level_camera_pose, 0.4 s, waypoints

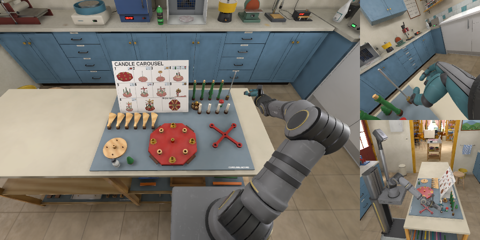R 366 548 634, -54 41 74, 84 16 52, 11, tips 14 22 91, 14 56 91, 5 37 62. Base. Head 0 52. Camera 721, 0 78 62, 100 0 0
R591637409446541574584516552011t500500500i500500500m500500500 B500500500 E500500

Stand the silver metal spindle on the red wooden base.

R583651431435500576576500565012i499501500
